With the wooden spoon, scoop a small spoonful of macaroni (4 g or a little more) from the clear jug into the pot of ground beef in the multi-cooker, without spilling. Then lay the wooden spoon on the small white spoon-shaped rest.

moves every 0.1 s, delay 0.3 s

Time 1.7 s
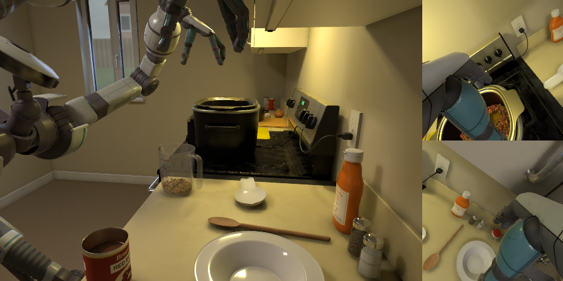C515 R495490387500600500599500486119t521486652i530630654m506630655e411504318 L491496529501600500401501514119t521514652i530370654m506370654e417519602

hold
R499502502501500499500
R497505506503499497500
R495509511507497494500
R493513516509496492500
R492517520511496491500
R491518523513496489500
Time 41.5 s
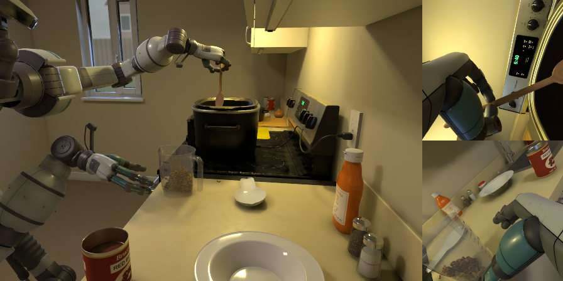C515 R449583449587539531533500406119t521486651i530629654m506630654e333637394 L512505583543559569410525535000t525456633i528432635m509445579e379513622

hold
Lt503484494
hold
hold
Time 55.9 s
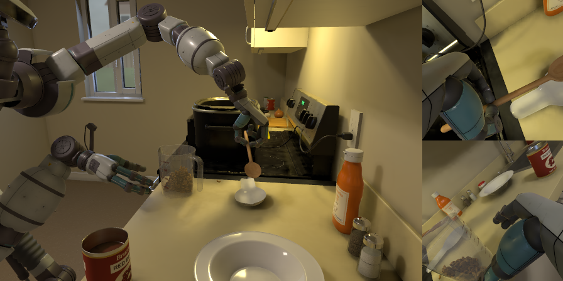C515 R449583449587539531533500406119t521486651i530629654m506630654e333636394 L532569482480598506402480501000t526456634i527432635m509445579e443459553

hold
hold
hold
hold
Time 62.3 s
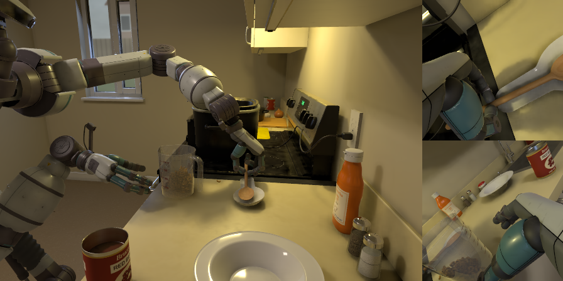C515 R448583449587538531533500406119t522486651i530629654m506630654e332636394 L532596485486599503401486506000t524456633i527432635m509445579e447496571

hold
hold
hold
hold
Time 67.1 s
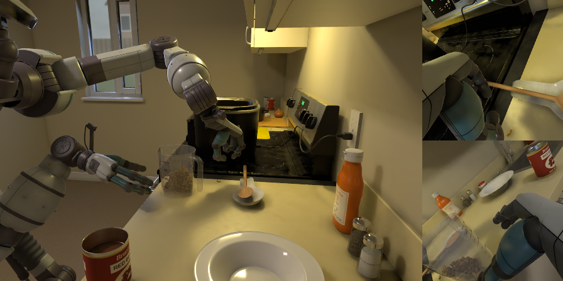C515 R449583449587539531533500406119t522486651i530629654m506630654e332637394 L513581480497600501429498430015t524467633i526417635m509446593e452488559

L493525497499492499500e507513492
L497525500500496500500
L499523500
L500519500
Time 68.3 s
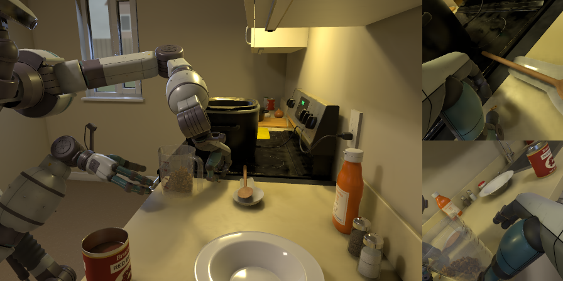C515 R449583449587539531533500406119t522486651i530629654m506630654e333637394 L506597477500600500447500415015t524467633i526417635m509446593e457497553

L501505500e501499497
L500503500
hold
hold
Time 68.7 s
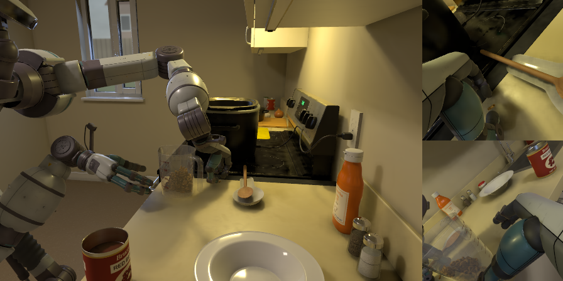C515 R449584449587539531533500406119t521486651i530629654m506630654e333637394 L507599477500600500447500415015t524467633i526417635m509446593e457498552

hold
hold
hold
L500500500
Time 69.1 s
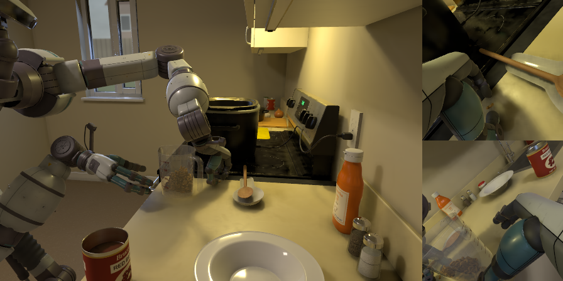C515 R449583449587539531533500406119t522486651i530629654m506630654e332637394 L507600477500600500447500415015t524467633i526417635m509446593e458497552

L500501500
L500502501
hold
L500501500
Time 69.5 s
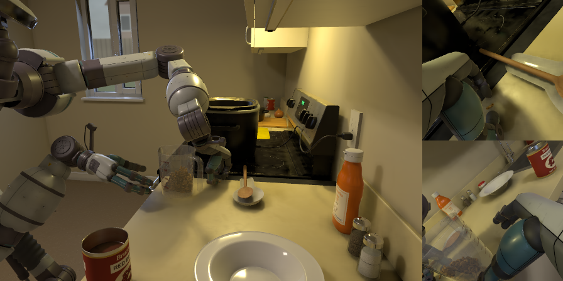C515 R449583449587539531533500406119t522486651i530629654m506630654e332637394 L507600477500600500447500415015t524467633i526417635m509446593e458498552

hold
hold
hold
hold
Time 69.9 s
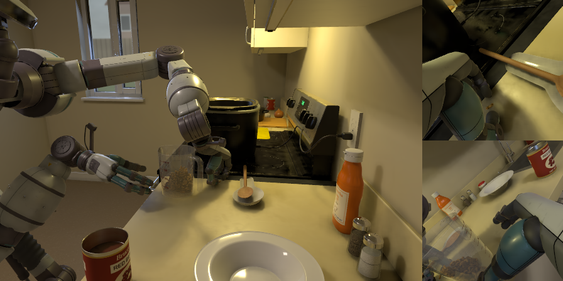C515 R449583449587539531533500406119t522486651i530629654m506630654e332637394 L507601477500600500447500415015t524467633i526417635m509446593e458498552

L500501500
L500502500
L500502500
L500502500
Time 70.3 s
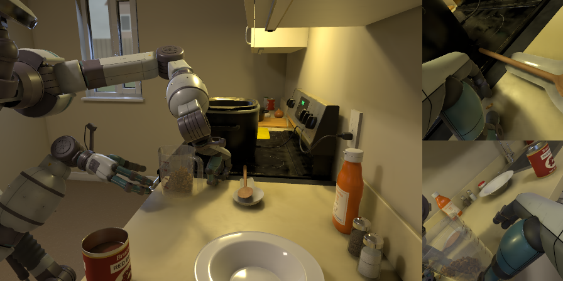C515 R449583449587539531533500406119t522486651i530629654m506630654e332637394 L507601477500600500447500415015t524467633i526417635m509446593e458498552

hold
Li500499501
L500501500500500500500
hold
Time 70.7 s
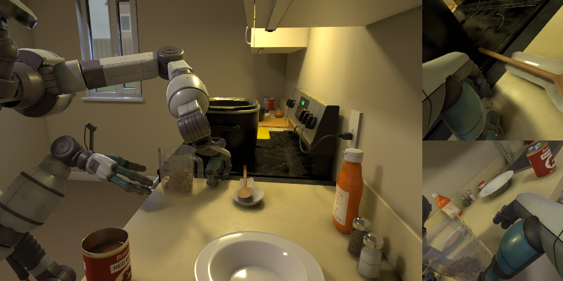C515 R449583449587539531533500406119t522486651i530629654m506630654e332637394 L507601477500600500447500415015t524467633i526417634m509446593e458498552

Lt500498500i500502501
Lt500495500i500504501
hold
Li500505500
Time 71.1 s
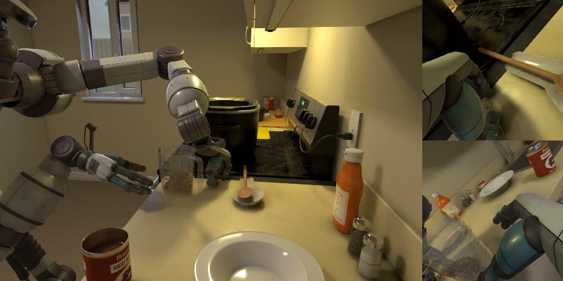C515 R449583449587539531533500406119t522486651i530629654m506630654e332637394 L507601477500600500447500415015t524467633i526417635m509446593e458498552

Li500505500
hold
Lt500498500i500504500
Li500504501
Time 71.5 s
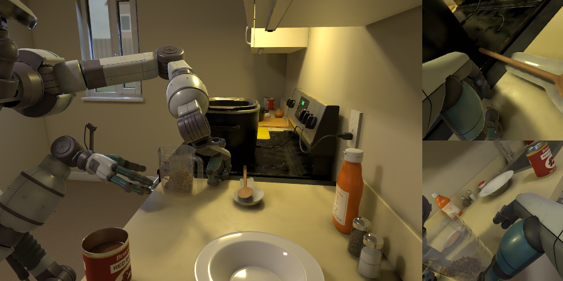C515 R449583449587539531533500406119t521486651i530629654m506630654e332637394 L507601478500600500447500415008t524462633i526422635m509446593e458498552

Lt500497500i500504501
Lt500496500i500504501
L500501499t500496500i500505500
Lt500496500i500505500
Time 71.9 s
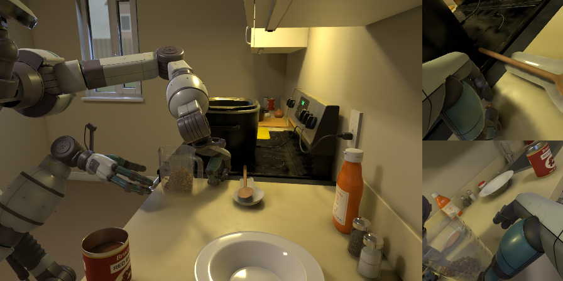C515 R449583449587539531533500406119t522486651i530629654m506630654e332637394 L507601478500600500447500415004t524460633i527427635m509446593e458498552

Lt500496500i500505500
Lt500496500i500504500
Lt500496500i500504500
Lt500496500i500504500
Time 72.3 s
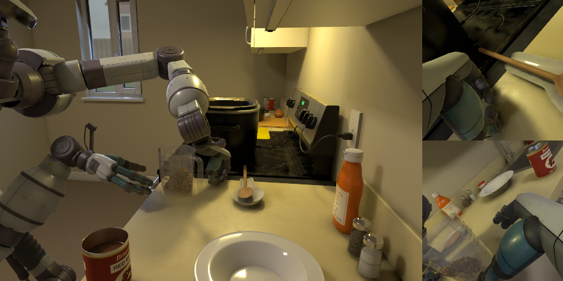C515 R449583449587539531533500406119t522486651i530629654m506630654e332637394 L507601477500600500447500415000t524456633i528433635m509446593e458498552

Lt500495500
hold
Lt501495499
Lt501494499i500502499
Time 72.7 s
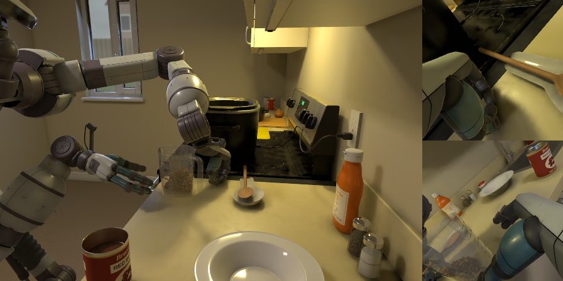C515 R449583449587539531533500406119t522486651i530629654m506630654e332637394 L507601477500600500447500415000t524452634i528436635m509446593e458498552

hold
Lt501497499i500501499
Lt502497498i501503498m500500499
Lt502495497i501505497m500501496
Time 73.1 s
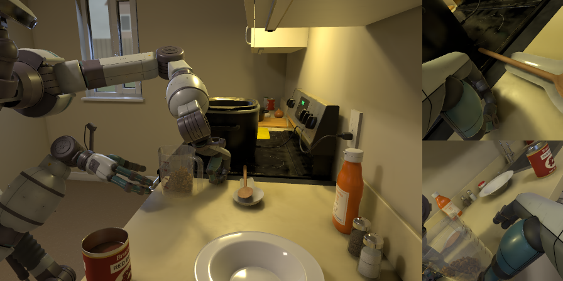C515 R449583449587539531533500406119t522486651i530629654m506630654e332637394 L507601477500600500447500415000t523450635i528436636m509446593e458498552

hold
Lm500500496
Lm500500496
Lm500500496
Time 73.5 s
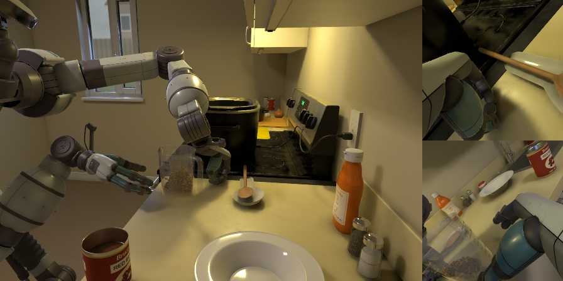C515 R449583449587539531533500406119t522486651i530629654m506630654e332637394 L507601477500600500447500415000t523450634i528436635m509446592e458498552

Lm500500496
Lm500500496
hold
Lm500499497
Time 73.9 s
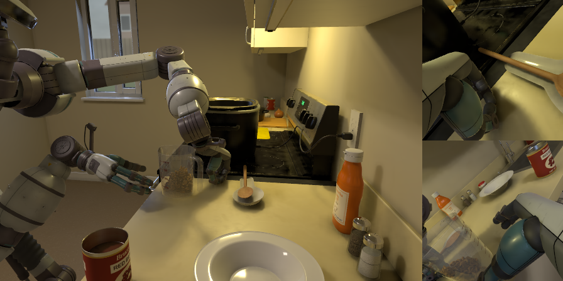C515 R449583449587539531533500406119t522486651i530629654m506630654e332637394 L507601477500600500447500415000t523450634i528436635m509446586e458498552

hold
hold
hold
hold
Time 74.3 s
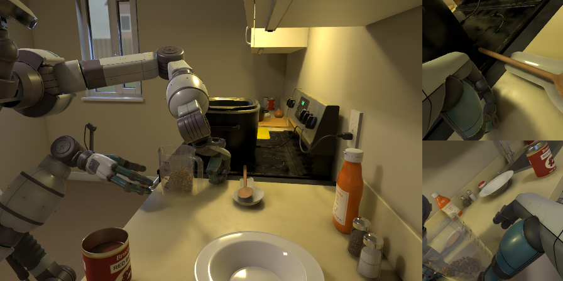C515 R449583449587539531533500406119t521486651i530629654m506630654e332637394 L507601477500600500447500415000t523450634i528436635m509445581e458498552

hold
hold
hold
hold
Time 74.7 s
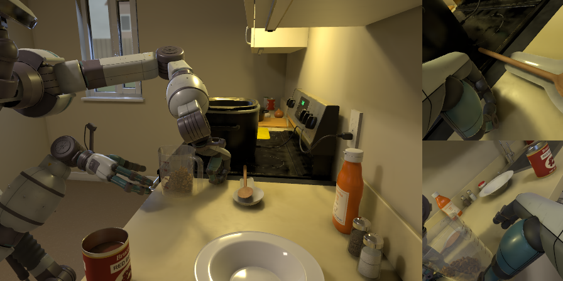C515 R449583449587539531533500406119t522486651i530629654m506630654e332637394 L507601477500600500447500415000t523450634i528436635m509445581e458498552

hold
hold
hold
hold
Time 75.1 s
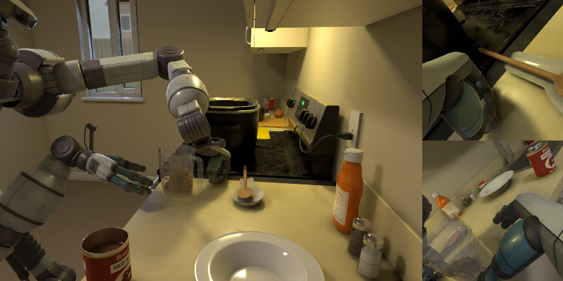C515 R449583449587539531533500406119t522486651i530629654m506630654e332637394 L507601477500600500447500415000t523450634i528436635m509445581e458498552

hold
hold
hold
hold
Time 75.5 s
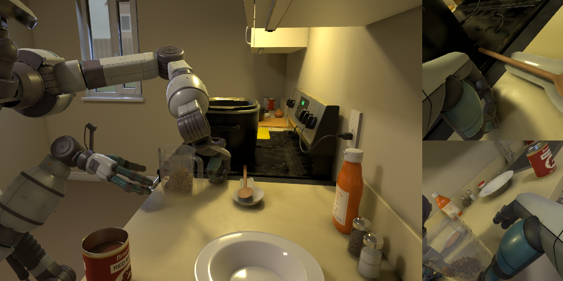C515 R449583449587539531533500406119t522486651i530629654m506630654e332637394 L507601477500600500447500415000t523450634i528436635m509445581e458498552

hold
hold
hold
hold
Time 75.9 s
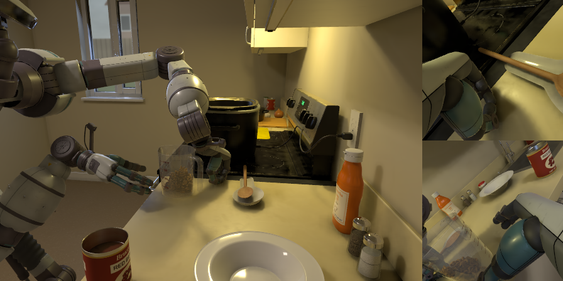C515 R449583449587539531533500406119t522486651i530629654m506630654e332637394 L507601477500600500447500415000t523450634i528436635m509445581e458498552

hold
hold
hold
hold
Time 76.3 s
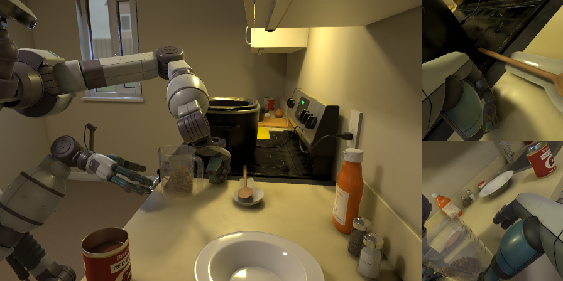C515 R449583449587539531533500406119t522486651i530629654m506630654e332637394 L507601477500600500447500415000t523450634i528436635m509445581e458498552

hold
hold
hold
L500497500
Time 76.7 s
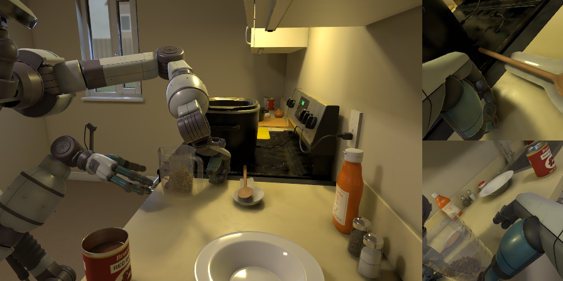C515 R449583449587539531533500406119t522486651i530629654m506630654e332637394 L507601477500600500447500415000t523450634i528436635m509445581e458498552

L500494501
L500492501
L500491500
L500491500
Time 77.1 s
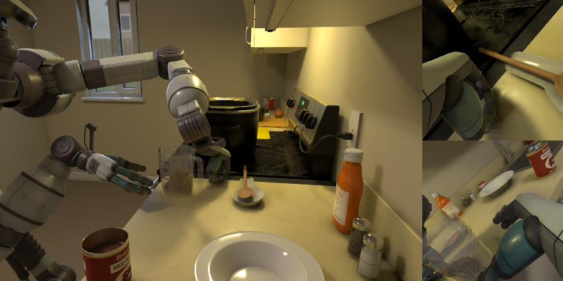C515 R449584449587539531533500406119t521486651i530629654m506630654e332637394 L507600477500600500447500415000t523450634i528436635m509445581e458498552

L500491500
L500490500
L500491500
L500494500
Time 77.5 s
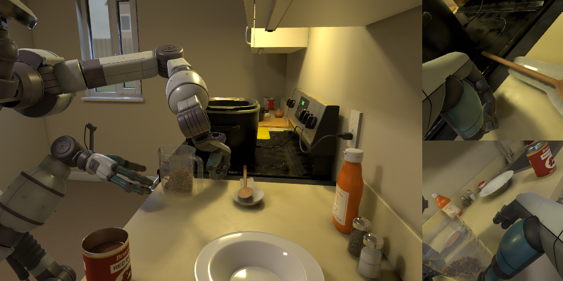C515 R449583449587539531533500406119t522486651i530629654m506630654e332637394 L507597478500600500447500415000t523450634i528436635m509445581e457496553

hold
hold
hold
L500492500500501500500e499494500
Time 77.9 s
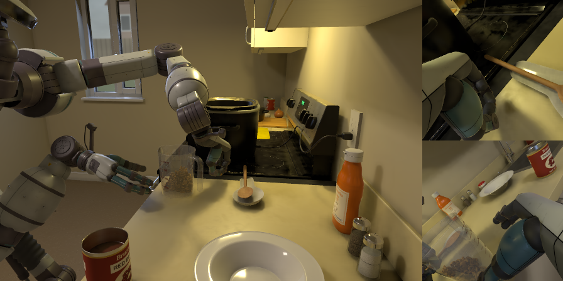C515 R449583449587539531533500406119t522486651i530629654m506630654e332637394 L507593477500600500447500415000t523450634i528436635m509445581e456495554

L500482500500502500500e496487502
L500471500500503500500e494483504
L500464500500504500500e492482507
L500458500500504500500e490479509
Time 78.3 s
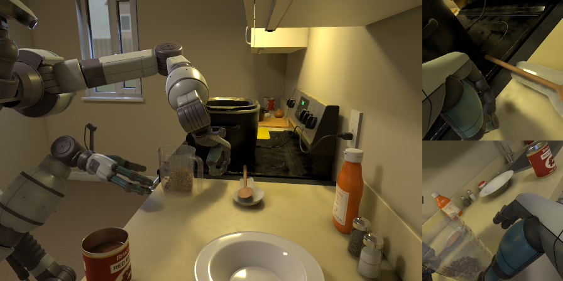C515 R449584449587539531533500406119t521486651i530629654m506630654e332637394 L507592478500600500446500416000t523450634i528436635m509445581e456494554

L500457500500505500500e490479507
L500456499500505500500e489478508
L499457499500505501500e489479507
L495460497500505501500e490483507
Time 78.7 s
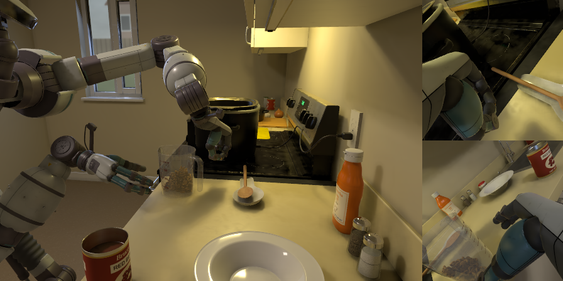C515 R449583449587539531533500406119t521486651i530629654m506630654e332637394 L507575478500600500441500419000t523450634i528436635m509445581e451483558

L489462494500506500500e490483506
L478471488500508500500e491483503
L469483482500509500500
L464494479500509500500
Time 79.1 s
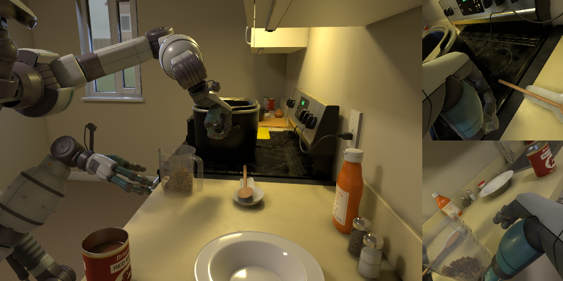C515 R449583449587539531533500406119t521486651i530629654m506630654e332636394 L506559477500600500436500424000t523450634i528436635m509445581e448477560

L463500478500508501500
L463502478500508501500e502493490
L464503479500508501500e502492488
L467508481500507501500e504496488
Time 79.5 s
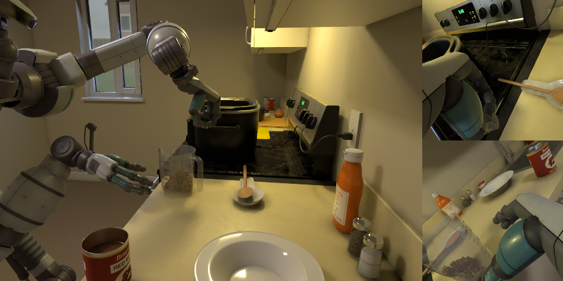C515 R449583449587539531533500406119t521486651i530629654m506630654e332637394 L491550469501600500425501434000t523450634i528436635m509445581e446471560

L473514485500506501500
L485519491
L495522497500501501500
L500520500
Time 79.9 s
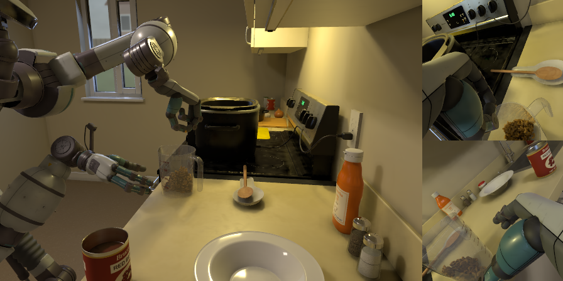C515 R449583449587539531533500406119t522486651i530629654m506630654e333637394 L478552461501600500419500441000t523450634i528436635m509445581e447469556

L500515500
L499508500
hold
L500500500
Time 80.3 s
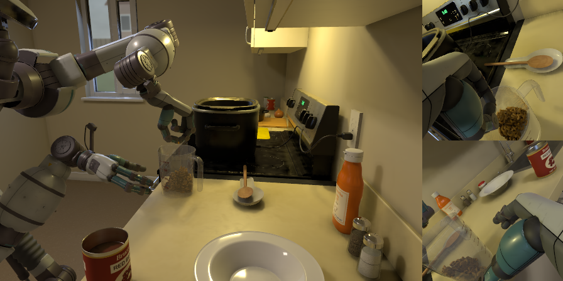C515 R449584449587539531533500406119t522486651i530629654m506630654e333637394 L474560459500600500417500444000t523450634i528436635m509445581e450473553

hold
hold
Lt502501499i500499499m500500502
Lt501511500i498486500
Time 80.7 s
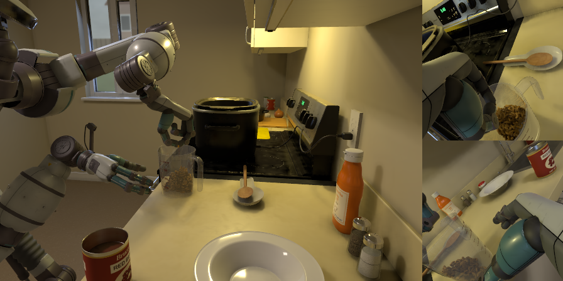C515 R449583449587539531533500406119t522486651i530629654m506630654e333637394 L474562459500600500417500444000t523450634i528436635m509445581e450474553

Lt501519501i497477501m500500507
Lt500519499i497480500
Lt500513500i499488500m500500508
Lt500506499m500500506
